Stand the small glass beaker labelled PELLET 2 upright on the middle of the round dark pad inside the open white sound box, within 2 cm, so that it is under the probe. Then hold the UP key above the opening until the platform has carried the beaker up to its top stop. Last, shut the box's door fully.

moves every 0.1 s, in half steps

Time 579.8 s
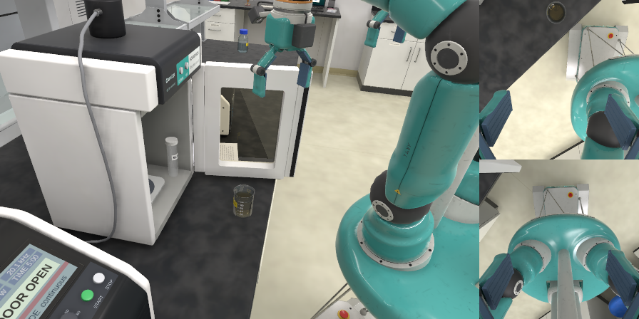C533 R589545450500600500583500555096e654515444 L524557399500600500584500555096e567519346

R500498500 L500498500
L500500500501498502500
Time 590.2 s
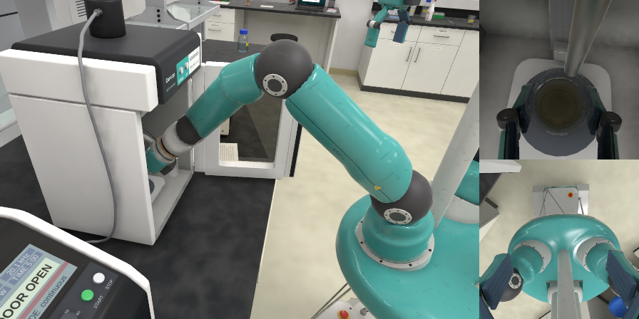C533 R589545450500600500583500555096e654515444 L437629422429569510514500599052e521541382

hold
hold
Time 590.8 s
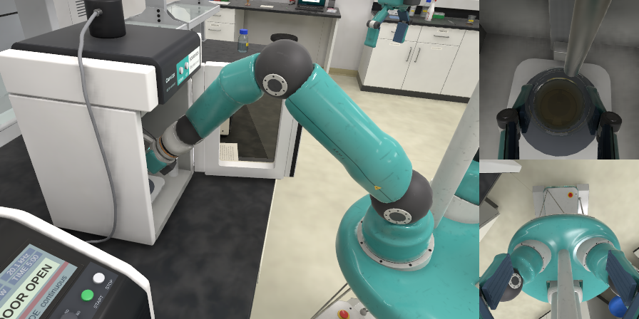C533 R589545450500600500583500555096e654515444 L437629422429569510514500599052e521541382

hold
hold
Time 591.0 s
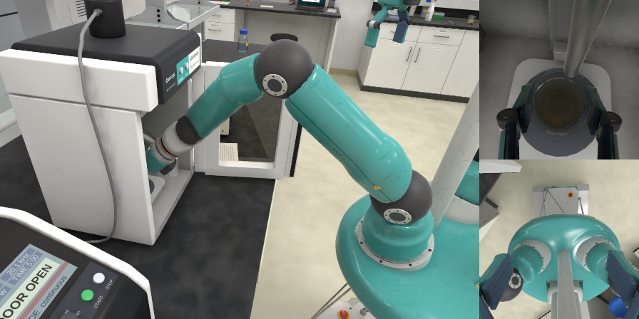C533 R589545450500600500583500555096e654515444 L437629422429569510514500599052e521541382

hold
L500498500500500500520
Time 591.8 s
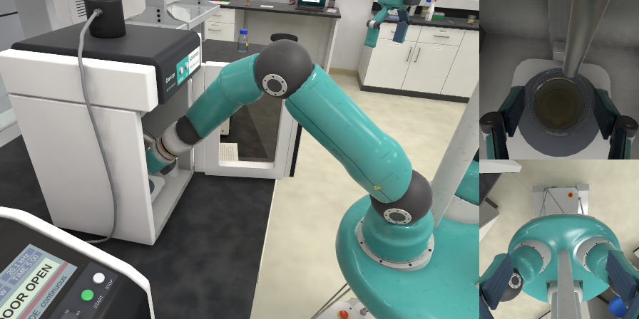C533 R589545450500600500583500555096e654515444 L437629422429569510514500599072e521541382

L511498496
L523496497
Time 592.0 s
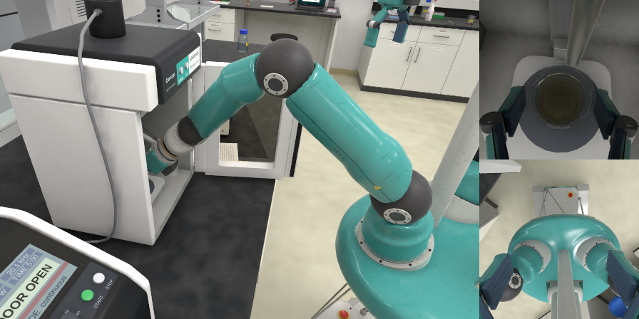C533 R589545450500600500583500555096e654515444 L438629421429569510514500599072e521541382

L536492494
L550484491
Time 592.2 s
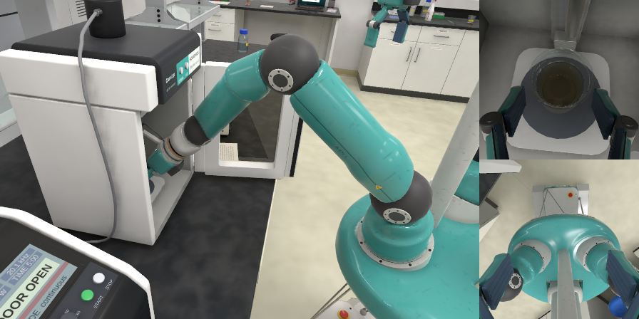C533 R589545450500600500583500555096e654515444 L443628421429569510514500599072e523539381

L567478489
L578470485
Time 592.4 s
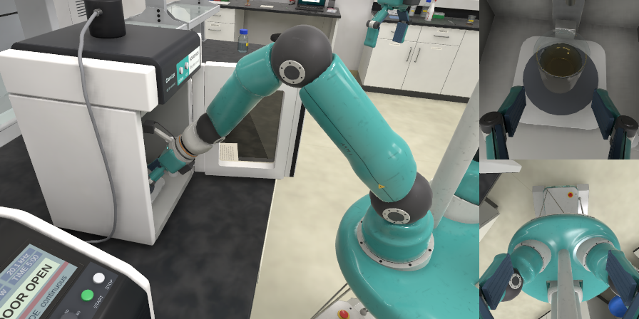C533 R589545450500600500583500555096e654515444 L451626420428569510514500599072e527535379

L583464480
L584456479
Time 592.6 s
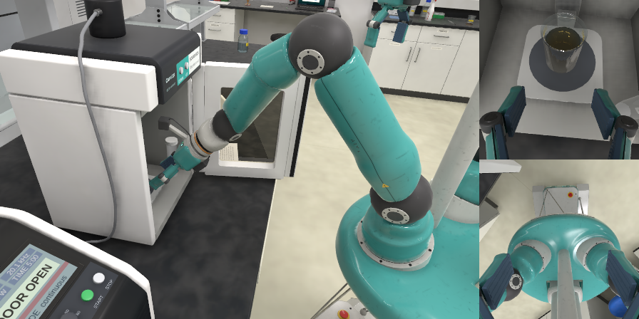C533 R589545450500600500583500555096e654515444 L460622417428569510514500599072e532530376

L588450477
L584442479500498500460
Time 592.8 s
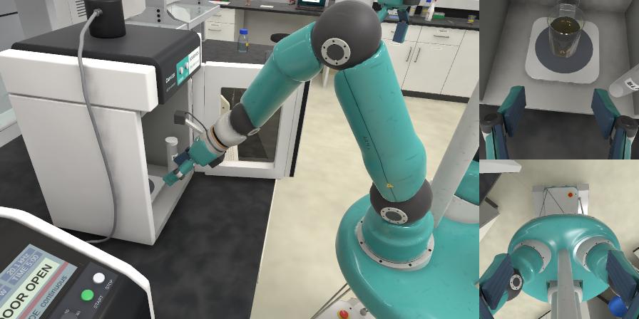C533 R589545450500600500583500555096e654515444 L469616415428569510514500599072e540525371

L578432480499496503460
L569424485499496507460
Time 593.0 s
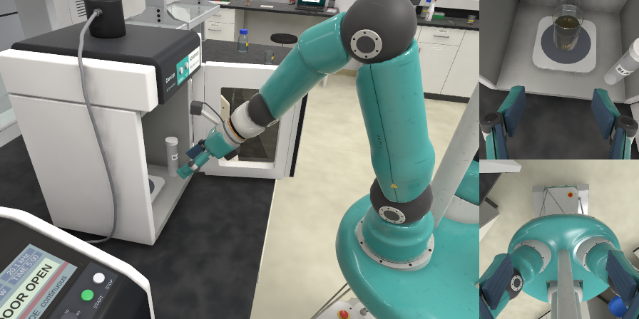C533 R589545450500600500583500555096e654515444 L477609413427567509513500599069e548521366

L561416487500494509500
L552408490500494509460
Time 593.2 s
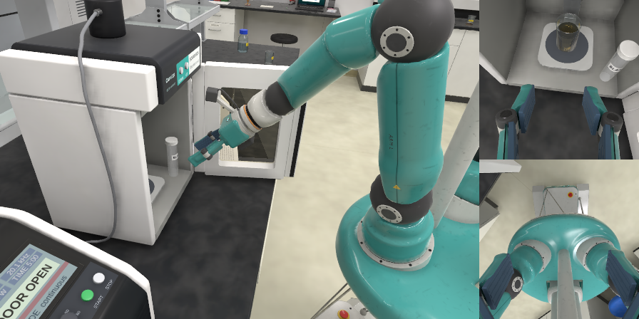C533 R589545450500600500583500555096e654515444 L484599412424564508510500599046e556518360

L543404495501494511460
L531400499501492511461
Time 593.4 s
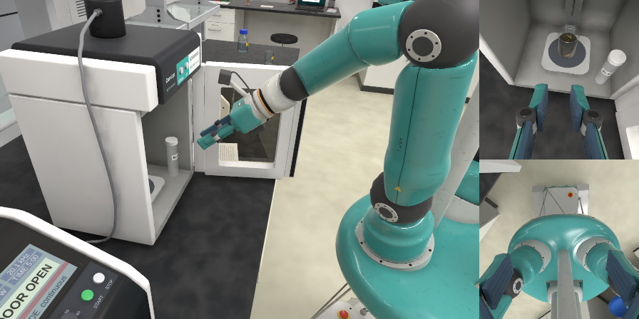C533 R589545450500600500583500555096e654515444 L488589412421561506508500600018e562518354

L521396500500492512500
L509394504500494512500
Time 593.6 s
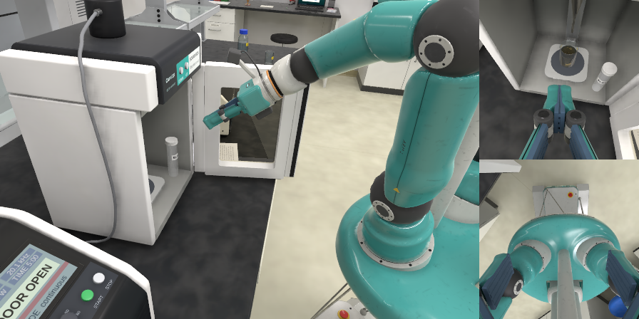C533 R589545450500600500583500555096e654515444 L490581412419559505506500600000e565518349

L499394507500494512500
L491400509501494511500
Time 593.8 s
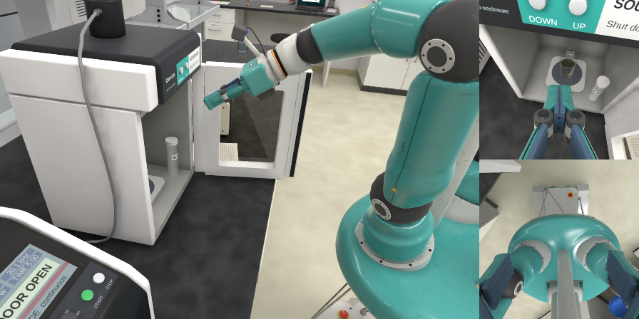C533 R589545450500600500583500555096e654515444 L490567413416554502503501600000e565519347

L486412508500494509500
L483430507501496506500
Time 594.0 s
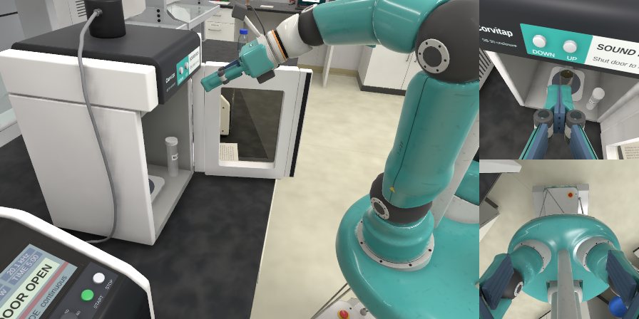C533 R589545450500600500583500555096e654515444 L488560413415552501502500600000e565519346

L481450506500498504500
L484466504
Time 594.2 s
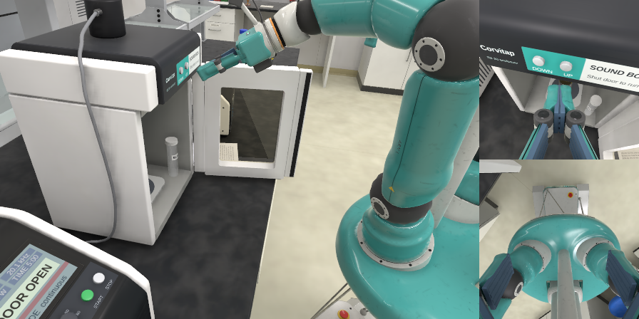C533 R589545450500600500583500555096e654515444 L486554414414551500501500600000e564519347

L488480502
hold
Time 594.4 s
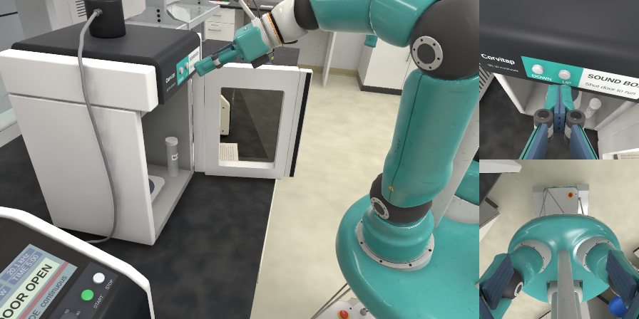C533 R589545450500600500583500555096e654515444 L485552414414551500501500600000e564519348

L498496501
L500498500
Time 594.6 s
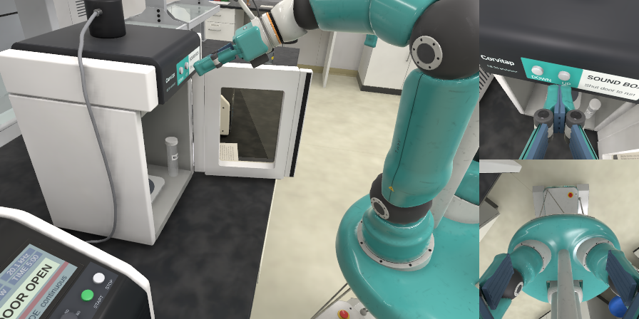C533 R589545450500600500583500555096e654515444 L485552414414551500501500600000e564519348

hold
hold
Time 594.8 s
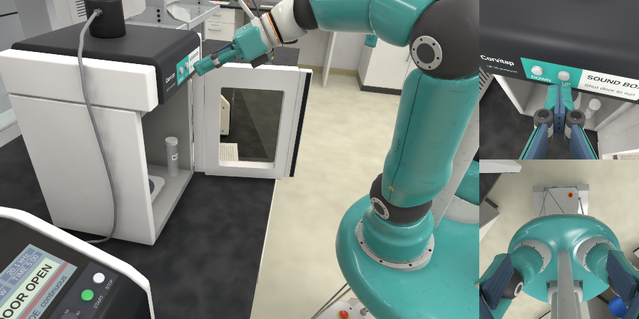C533 R589545450500600500583500555096e654515444 L485552414414551500501500600000e564519348

L497496499501498502500
L493496499
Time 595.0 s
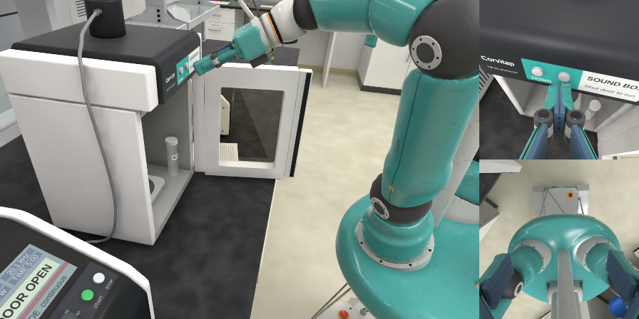C533 R589545450500600500583500555096e654515444 L484552414413550500500500600000e564519348

L488496500
L486494499
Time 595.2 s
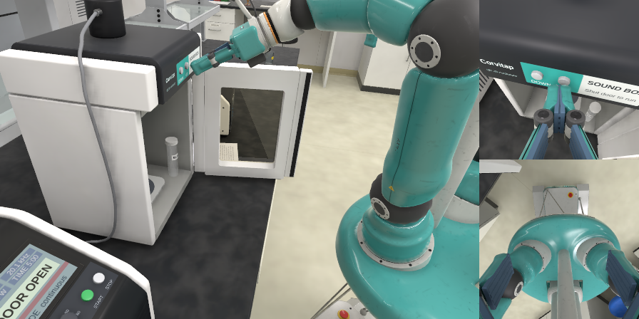C533 R589545450500600500583500555096e654515444 L483552414413550500500500600000e563519349

L486494499
L487496500501500502500
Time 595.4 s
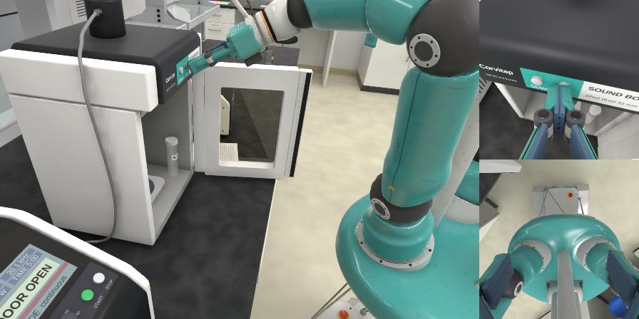C533 R589545450500600500583500555096e654515444 L481551414413550500500500600000e563518350

L491498500
L492498502
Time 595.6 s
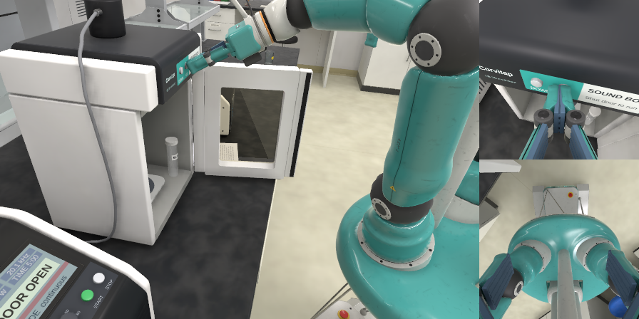C533 R589545450500600500583500555096e654515444 L481551414413550500500500600000e563518350

hold
hold
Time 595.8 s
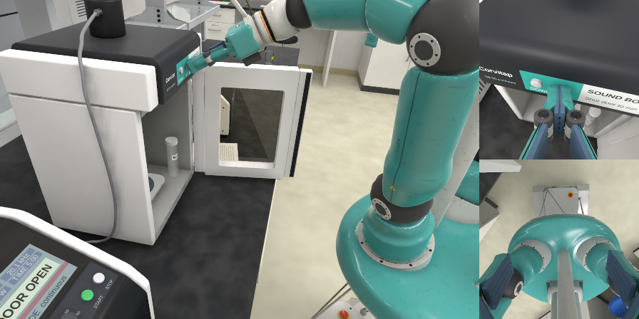C533 R589545449500600500583500555096e654515444 L481551414413550500500500600000e563518350

hold
hold
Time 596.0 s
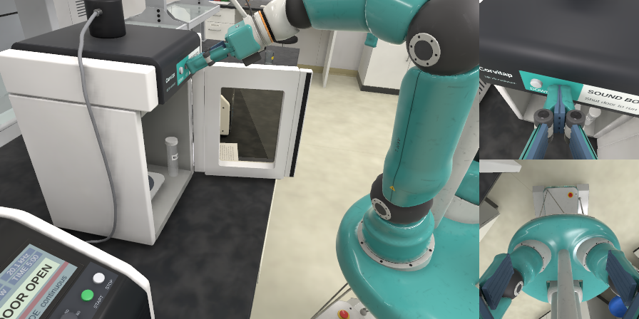C533 R589545450500600500583500555096e654515444 L481551414413550500500500600000e563518350

hold
hold
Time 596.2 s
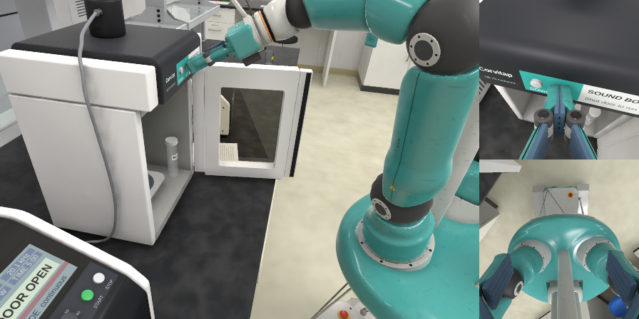C533 R589545450500600500583500555096e654515444 L481551414413550500500500600000e563518350

hold
hold
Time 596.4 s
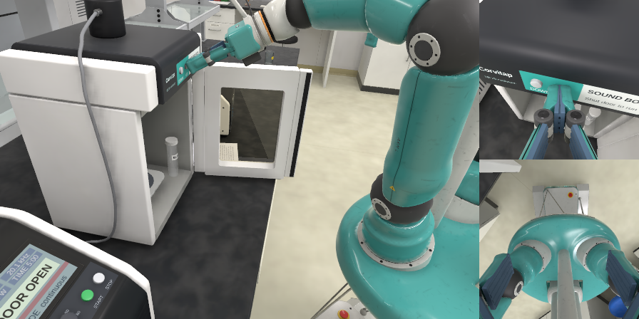C533 R589545450500600500583500555096e654515444 L481551414413550500500500600000e563518350

hold
hold
